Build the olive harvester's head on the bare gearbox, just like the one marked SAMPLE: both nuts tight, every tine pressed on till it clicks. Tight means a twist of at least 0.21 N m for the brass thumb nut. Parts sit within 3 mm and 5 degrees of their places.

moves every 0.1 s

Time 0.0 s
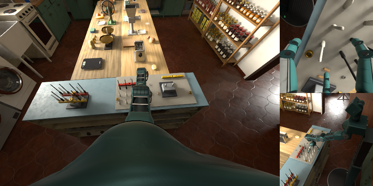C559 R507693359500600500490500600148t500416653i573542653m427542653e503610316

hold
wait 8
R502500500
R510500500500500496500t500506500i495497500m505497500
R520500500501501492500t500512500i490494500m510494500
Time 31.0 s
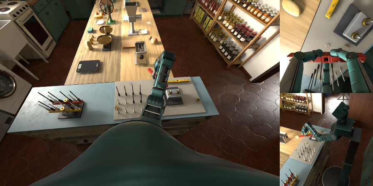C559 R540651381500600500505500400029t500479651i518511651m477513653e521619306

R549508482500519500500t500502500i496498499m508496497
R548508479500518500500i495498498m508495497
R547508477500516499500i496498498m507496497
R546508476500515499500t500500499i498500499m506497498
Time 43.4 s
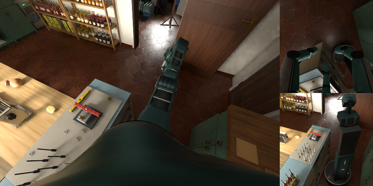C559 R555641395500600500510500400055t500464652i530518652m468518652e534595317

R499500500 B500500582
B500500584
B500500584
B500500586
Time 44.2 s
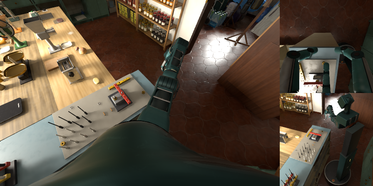C559 R555641395500600500510500400055t500464652i530518652m468518652e534595317

B500500580
B500500576
B500500572
B500500568
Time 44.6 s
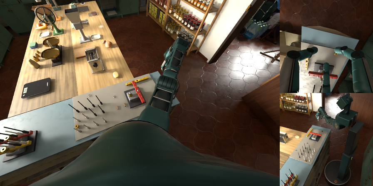C559 R555641395500600500510500400055t500464652i530518652m468518652e534595317

B500500564
R501500499 B500500559
B500500553
R501500500 B500500547
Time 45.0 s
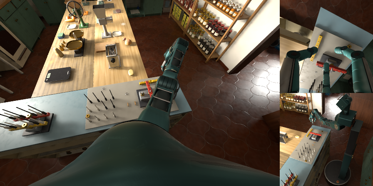C559 R555642395500600500510500400055t500464652i530518652m468518652e533595317

B500500541
B500500535
R501500499 B500500529
B500500522
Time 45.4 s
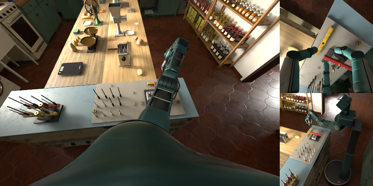C559 R555641395500600500510500400055t500464652i530518652m468518652e532595318

B500500515
R501500500 B500500508
hold
hold
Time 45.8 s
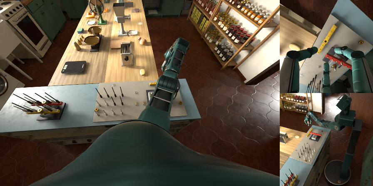C559 R555642395500600500510500400055t500464652i530518652m468518652e532595318

hold
hold
hold
R504504498500501500500
R509507495
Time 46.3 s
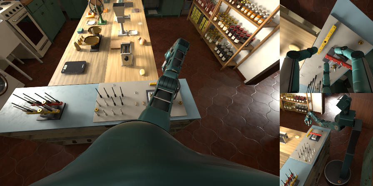C559 R557643395500600500509500400055t500464652i530518652m468518652e532595318

R510509495500502500500
R508507496
R505505498
hold
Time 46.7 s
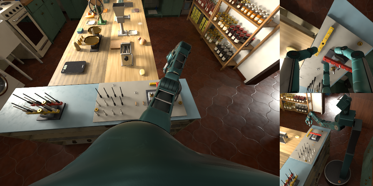C559 R559645393500600500507500400055t500464652i530518652m468518652e533597316

hold
R499499500
hold
hold
hold
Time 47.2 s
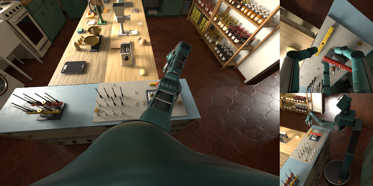C559 R559645393500600500508500400055t500464652i530518652m468518652e533597316

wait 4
R499501500
R499506500e499507500
R500514500e499515500
R500520500e500521500
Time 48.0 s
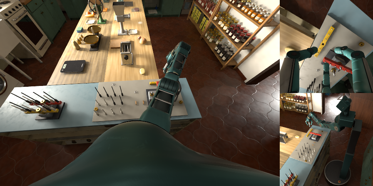C559 R559645393500600500508500400055t500464652i530518652m468518652e533596316

R500524501e500523500
R500528500e499524499
R500526500e499523499
R500522500e500522500
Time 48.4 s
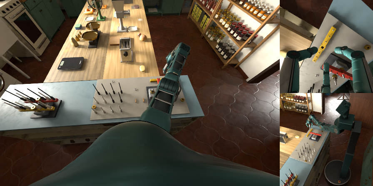C559 R559647393500600500507500400055t500464652i530518652m468518652e533596316

R500521500e500522500
R500522500e500523500
R500522500e500523500
R500522500e499523500
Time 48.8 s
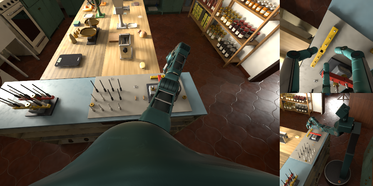C559 R559647393500600500508500400055t500464652i530518652m468518652e533596316

R500522500e499523500
R500521500e500523500
R500517500e500522500
R500510500e500515500
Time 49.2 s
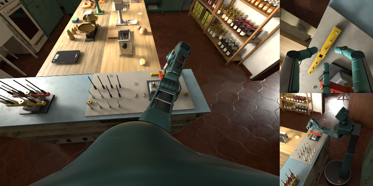C559 R559645393500600500508500400055t500464652i530518652m468518652e533596316

hold
hold
hold
hold
hold
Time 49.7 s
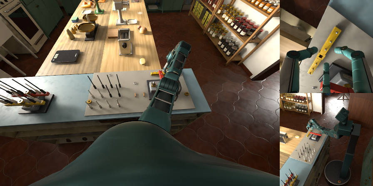C559 R559645393500600500508500400055t500464652i530518652m468518652e533597316

R500510500
R500518500
R500520499
R500516500
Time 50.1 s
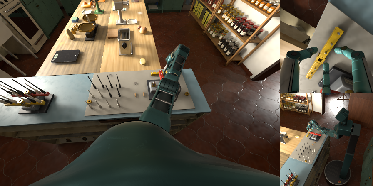C559 R559651393500600500508500400055t500464652i530518652m468518652e533598316

R500511500
R500506500
hold
hold
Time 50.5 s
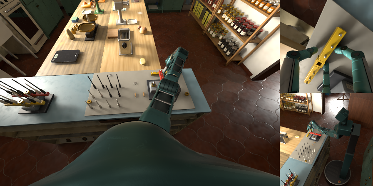C559 R559654393500600500508500400055t500464652i530518652m468518652e533598316

R500500500500500499500
hold
hold
Rt500502500i499499500m502499500
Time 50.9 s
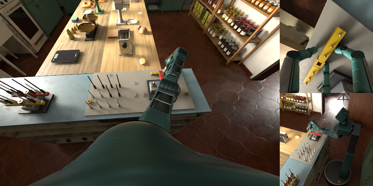C559 R559654393500600500508500400055t500464652i530518652m468518652e533599316

Rt500508500i494496500m507496500
Rt500511500i491495500m510494500
Rt500502500i497498500m504498499
Rt500512496i484491494m516491493
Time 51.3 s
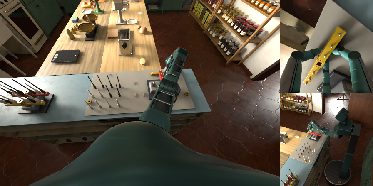C559 R559654393500600500508500400039t500471652i524514652m476514652e533599316

Rt500523490i472484484m529483484
Rt500531484i464479475m536479475
Rt500529484i473485481m529483480
Rt500531484i479488485m521488485
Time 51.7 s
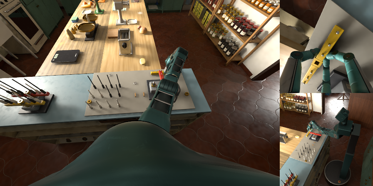C559 R559654393501600500508500400012t500471652i507504644m494504644e533599316

Rt500531485i485491490m514492490
R500500500t500529487i487493492m512493492
R500496500t500527488i489494493m510494493
R500492500t500525490i491495495m508495495
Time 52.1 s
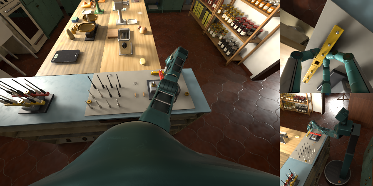C559 R559653393501600500508500400012t500471652i506504645m494504645e533599316

R500492500t500523490i493496496m506496496
Rt500522492i495497498m504497498
Rt500520493i497498499m503499499
Rt500518494i499499500m501499500
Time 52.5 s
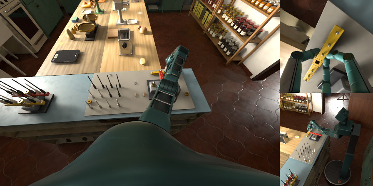C559 R559651393501600500508500400013t500471653i507504646m493504646e533598316

Rt500514495i502501501m498501501
R500496500t500511496i505503502m495503502e500496500
R500492500t500509497i507504503m493504503e500492500
R500487500t500507498i508505504m492505504e500487500
